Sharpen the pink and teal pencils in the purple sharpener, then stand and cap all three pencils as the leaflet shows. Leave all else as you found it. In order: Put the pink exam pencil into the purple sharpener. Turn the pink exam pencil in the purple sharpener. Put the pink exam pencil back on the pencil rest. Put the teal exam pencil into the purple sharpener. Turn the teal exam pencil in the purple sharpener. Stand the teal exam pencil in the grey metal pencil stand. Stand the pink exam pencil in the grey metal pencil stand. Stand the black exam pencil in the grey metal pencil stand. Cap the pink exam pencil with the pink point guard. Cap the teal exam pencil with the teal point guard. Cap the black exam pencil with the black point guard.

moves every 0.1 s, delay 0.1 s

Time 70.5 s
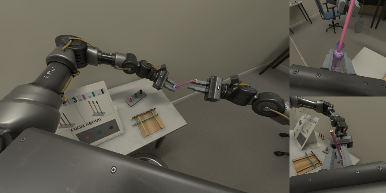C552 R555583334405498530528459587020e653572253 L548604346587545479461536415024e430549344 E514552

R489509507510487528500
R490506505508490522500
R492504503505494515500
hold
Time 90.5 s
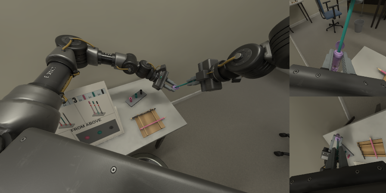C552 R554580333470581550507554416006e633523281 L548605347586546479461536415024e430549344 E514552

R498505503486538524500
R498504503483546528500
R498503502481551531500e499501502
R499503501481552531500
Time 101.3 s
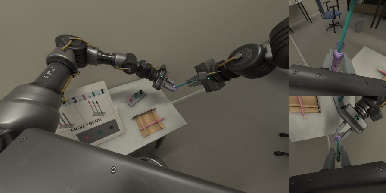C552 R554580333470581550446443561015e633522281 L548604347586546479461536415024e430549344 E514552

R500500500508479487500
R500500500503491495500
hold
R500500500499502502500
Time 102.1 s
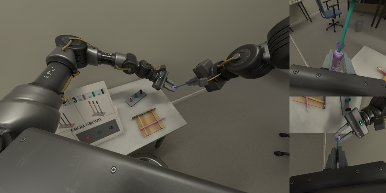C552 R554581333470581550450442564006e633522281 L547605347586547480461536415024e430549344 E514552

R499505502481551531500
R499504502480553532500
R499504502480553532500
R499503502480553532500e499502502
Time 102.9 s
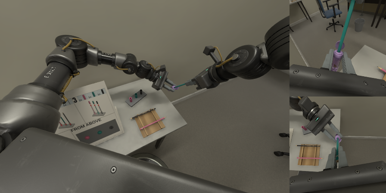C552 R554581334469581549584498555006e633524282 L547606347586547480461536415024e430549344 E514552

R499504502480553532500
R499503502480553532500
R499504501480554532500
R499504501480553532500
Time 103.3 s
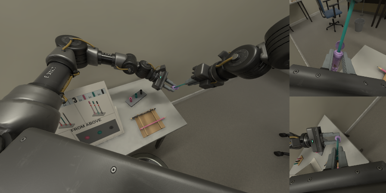C552 R554581334469582549588544482006e633524282 L547606347586547480461536415024e430549344 E514552

R499504502481553532500e499502502
R499503502480553532500e499502502
R499503502480553532500
R499503501480553532500
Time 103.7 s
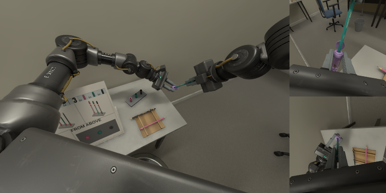C552 R554581334469581549528557423006e633525283 L547606347586547480461536415024e430549344 E514552

R500504501480554532500e499502502
R500504501480553532500e499501501
R499503502481552532500e500502501
R499503502481551531500
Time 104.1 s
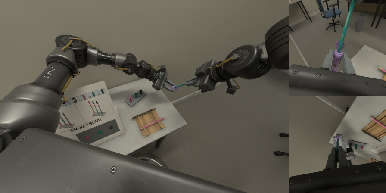C552 R554581334469581549447529420006e633525283 L547606347586547480461536415024e430549344 E514552

R499503502483545527500
R499504501487536522500
R499504501492522513500
hold
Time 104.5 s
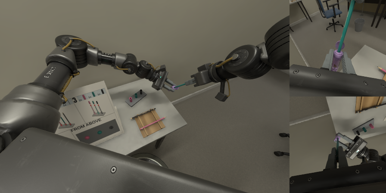C552 R554581334469581550409490460006e633526283 L547606347586547480461536415024e430549344 E514552

hold
hold
R499503502500500500510
R499503502500500500509
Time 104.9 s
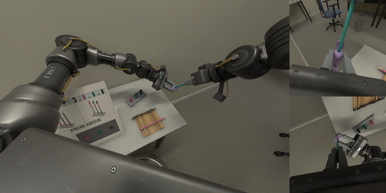C552 R554581334469581549408488464006e633526283 L547606347586547480461536415024e430549344 E514552

hold
R500501500
R501498498502494496500
R502494496506482489500
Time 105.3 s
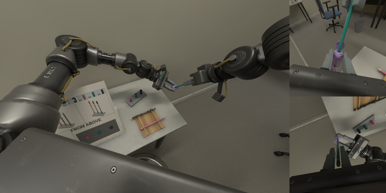C552 R553582334469581549408488463015e633527284 L548604347586546479461536415024e430549344 E514552

R503492496512469481500
R502495497516458474500e502494496
R501498499518451470500e501495497
R500500500519448468500
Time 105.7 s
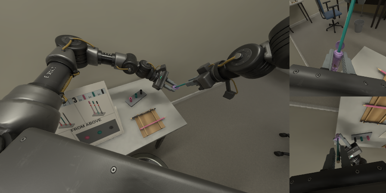C552 R554580333470581549435520427015e633525282 L548604347586546479461536415024e430549344 E514552

R500500500519447468500
R500500500519448468500
R500500500520448468500e500497499
R499500500520447468500
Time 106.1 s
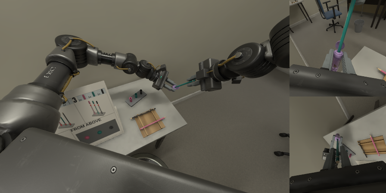C552 R554580333470582549513555417015e633524282 L548604347586546479461536415024e430549344 E514552

R500500499519448469500
R500500499519448468500
R500500500520447468500
R500499500520447468500e500498499
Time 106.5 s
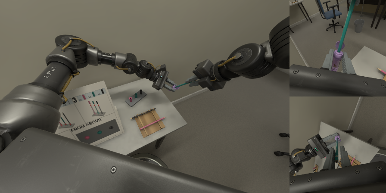C552 R554580333470582549581549468015e633524282 L548604347586546479461536415024e430549344 E514552

R500500500519448468500
R500500500519448468500
R500500500519448469500
R500499500520447468500e501497498
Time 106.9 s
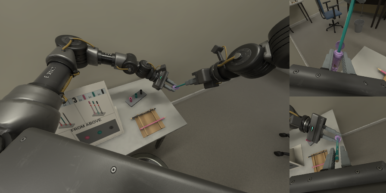C552 R554580333470582549590508542015e633524282 L548604347586546479461536415024e430549344 E514552

R500500500520447468500
R500500500520448468500
R499500500519448468500
R500500500519447468500
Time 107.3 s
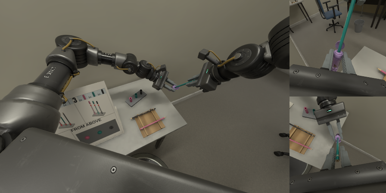C552 R554580333470581550534461585015e633523282 L548604347586546479461536415024e430549344 E514552

R500499500519447468500e500498499
R500500499520447468500
R500499499518452471500
R500500500515460476500
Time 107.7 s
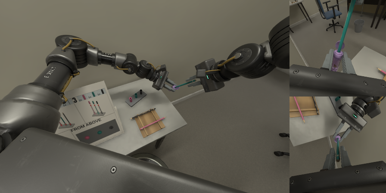C552 R554580333470581549453442566015e633523281 L548604347586546479461536415024e430549344 E514552

R500500500510472483485
R500500500505486491500e499496499
hold
hold
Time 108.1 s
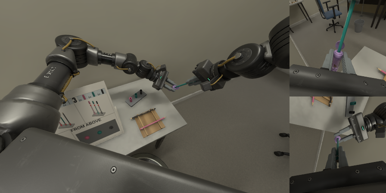C552 R554580333470582549424448539006e633522281 L548604347586546479461536415024e430549344 E514552

R500501501498507504500
R499504502494518511500
R498505503488531519500
R498505503484543526500
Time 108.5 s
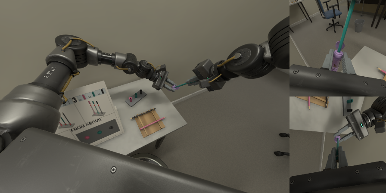C552 R554580333469581550436444553006e633522281 L547605347586546480461536415024e430549344 E514552

R498505502481550530500
R499504501481552532500e499502502
R499504501480553532500
R499503501480553532500
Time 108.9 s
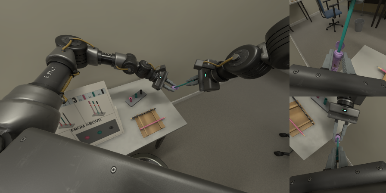C552 R554581334469581549508451587006e633524282 L547606347586547480461536415024e430549344 E514552

R499503501480553532500
R499503502481553532500
R499503502480553532500e499502502
R499503501480553532500
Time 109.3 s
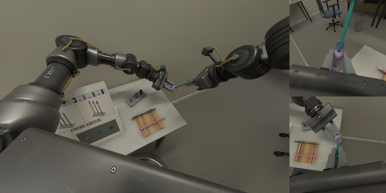C552 R554581334469581549578492562006e633525282 L547606347586547480461536415024e430549344 E514552

R499503501480554532500
R499503501481554532500
R499503502481553532500
R499503502480553532500e500501501
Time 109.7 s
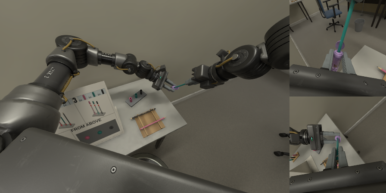C552 R554581334470581549592539492006e633525283 L547606347586547480461536415024e430549344 E514552

R500503501480553532500
R499503501480553532500
R499503501480554532500
R499503502480554532500
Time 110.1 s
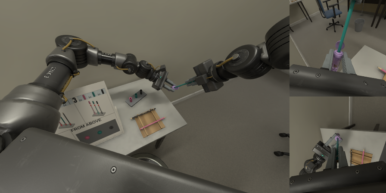C552 R554581334469581549538558428006e633525283 L547605347586547480461536415024e430549344 E514552

R499503502480553532500e499502502
R499503501480553532500
R500503501480553532500
R500503501480553532500
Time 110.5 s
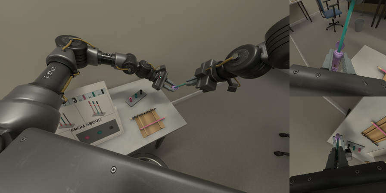C552 R554581334469581549456534417006e633526283 L547605347586547480461536415024e430549344 E514552

R499503501482549529500e500502502
R499504501485541525500
R499503501490528517500
R499503501494515509500
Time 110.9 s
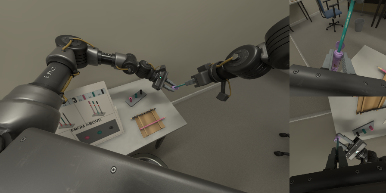C552 R554581334469581549410493456006e633526283 L547605347586547480461536415024e430549344 E514552

hold
hold
hold
R499503501500500500510
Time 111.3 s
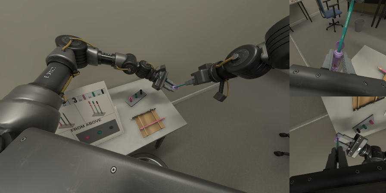C552 R554581334469581549408487464006e633527283 L547605347586547480461536415024e430549344 E514552

R499503501500500500509
hold
R500501501
R501498499503493496500
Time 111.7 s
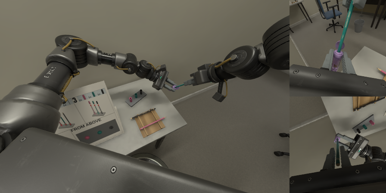C552 R553582334469581549408487464015e633527284 L548604347586546479461536415024e430549344 E514552

R502495496507482489500
R503493496512469481500
R502496497516458474500e501493496
R500499499518451470500
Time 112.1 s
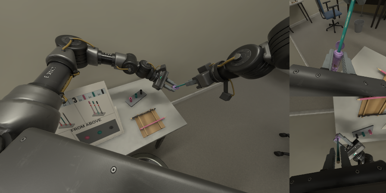C552 R554580333469581550422508438015e633526283 L548604347586546479461536415024e430549344 E514552

R499500500519448468500
R499499500519448468500
R500499500519448468500
R501500500519448468500
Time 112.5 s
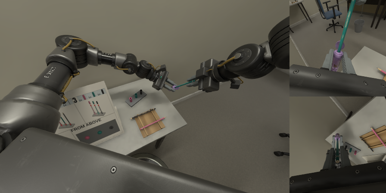C552 R554580333469582549492549413015e633525282 L548605347586546479461536415024e430549344 E514552

R500500500520448468500e500498499
R500500500520448469500
R500500500519448469500
R500500500519448468500
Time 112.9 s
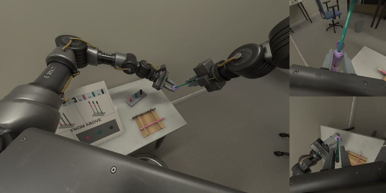C552 R554580333469581549568555451015e633525282 L548604347586546479461536415024e430549344 E514552

R500500500520448468500e499496499
R500500500520448468500
R500499499519447468500
R500500499519448468500
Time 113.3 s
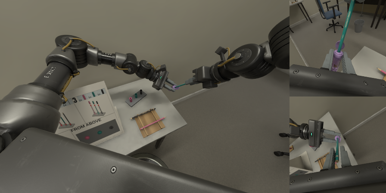C552 R554580333470581550595520525015e633524282 L548604347586546479461536415024e430549344 E514552

R500500500519448468500
R500500500520447468500e500499499
R500500500519447469500
R500500500519448469500
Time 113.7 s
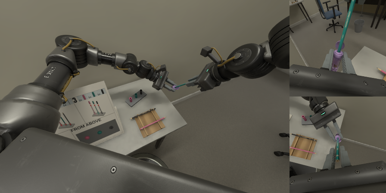C552 R554580333470581549552471580015e633524282 L548605347586546479461536415024e430549344 E514552

R500500500520448468500
R500500500520448468500e499496499
R500500499519448468500
R500499500517452471500
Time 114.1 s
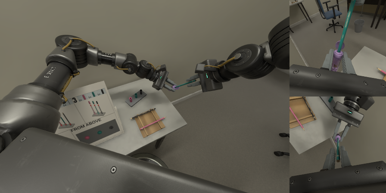C552 R554580333470581550472443577015e633524282 L548604347586546479461536415024e430549344 E514552

R500499500515459475500
R500500500510472483485
R500500500505487492500
hold
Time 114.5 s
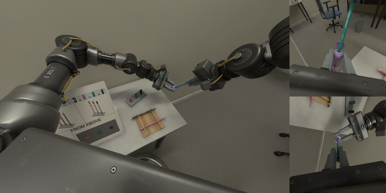C552 R554580333469582549425448540006e633523281 L548605347586546479461536415024e430549344 E514552

hold
R499501500498506504500
R498504502493518511500
R498505503488531519500
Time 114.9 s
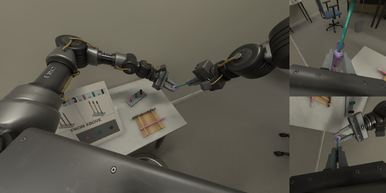C552 R554580333469581549428446544006e633524281 L548605347586546479461536415024e430549344 E514552

R498505503484543526500e498502503
R499505502482550530500e498501502
R499504502481552531500
R499503502480553532500
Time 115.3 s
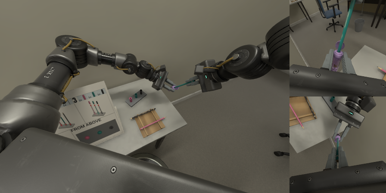C552 R554581334469581549487445582006e633524282 L547605347586547480461536415024e430549344 E514552

R499503502480553532500
R499503501480553532500
R499504501480554532500e500502502
R499504501481553532500e498501502
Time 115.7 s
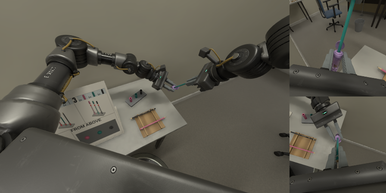C552 R554581334469582549565480574006e633525282 L547605347586547480461535415024e430549344 E514552

R499503501481553532500
R499503501480553532500
R499503502480553532500
R499503502480553532500
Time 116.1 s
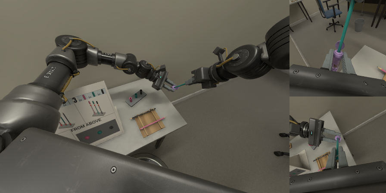C552 R554581334469581549595529511006e633525283 L547605347586547480461536415024e430549344 E514552

R499503502480553532500e499502502
R499503501481553532500
R499503501481553532500
R499503501480553532500
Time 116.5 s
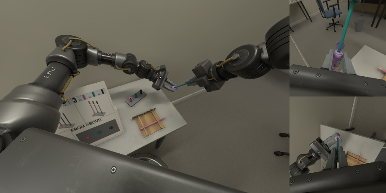C552 R554581334469581550556558440006e633526283 L547605347586547480461536415024e430549344 E514552

R499503502480553532500e500502502
R499504502480553532500
R499504501480553532500
R500503501480553532500
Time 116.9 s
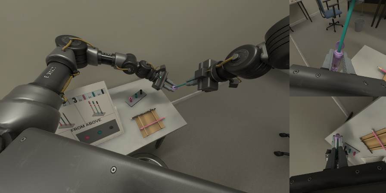C552 R554581334469581549476543413006e633526283 L547606347586547480461536415024e430549344 E514552

R500503501480553532500e500502501
R500503501482549530500
R499503501485541525500
R499503501489528517500
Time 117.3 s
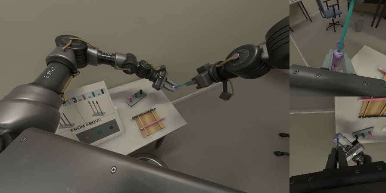C552 R554581334469581549415501447006e633527283 L547605347586547480461536415024e430549344 E514552

R499504502494514509500
R499504502498505503500
hold
R499503501
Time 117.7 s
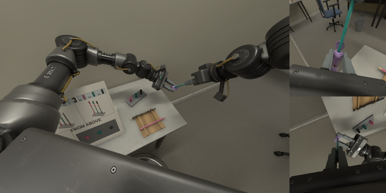C552 R554581334469581549408487463006e633527283 L547606347586547480461536415024e430549344 E514552

R499503501500500500510
R499503501500500500509
hold
hold
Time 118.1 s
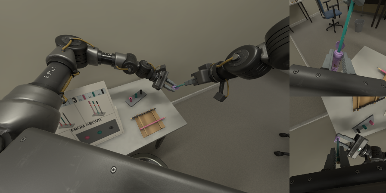C552 R554582334469581549408487463015e633527283 L548604347586546479461536415024e430549344 E514552

R500499500501498498500
R501496498505488492500e500492497
R502493496509476485500e502484492
R502494496514463477500e503483491
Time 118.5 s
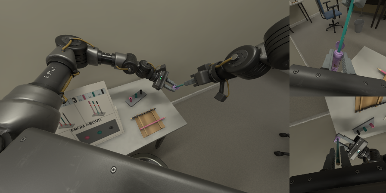C552 R554581334470581549412495454015e633527283 L548604347586546479461536415024e430549344 E514552

R501497498517454472500e501490495
R500500499519449469500
R500501500519448468500
R500500500519447468500
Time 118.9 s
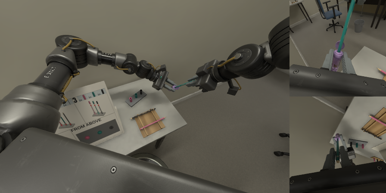C552 R554580333469581550461537416015e633523281 L548605347586546479461536415024e430549344 E514552

R500499500519447468500
R500500500520448468500e499497499
R500500500520448468500
R500500500520447468500
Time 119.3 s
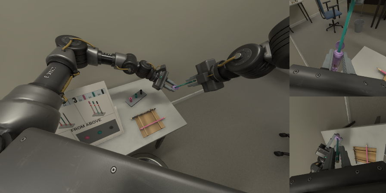C552 R554580333470581549542558431015e633523281 L548605347586546479461536415024e430549344 E514552

R500499500519448468500
R500500500519448468500
R500500500520448468500e500497499
R500500499519448469500
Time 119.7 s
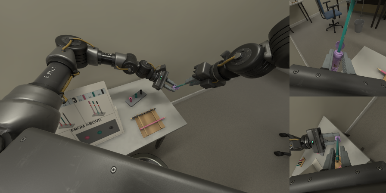C552 R554580333470582549593537496015e633522281 L548605347586546479461536415024e430549344 E514552

R500499499519448468500
R500500500519448468500
R500500500520447468500e500497498
R500500500520447468500
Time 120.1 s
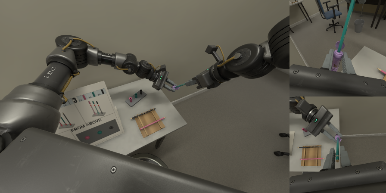C552 R554580333470582549576489564015e633522281 L548605347586546479461536415024e430549344 E514552

R500499500520447468500
R499500500519448468500
R500500500519448468500
R500500500519447468500
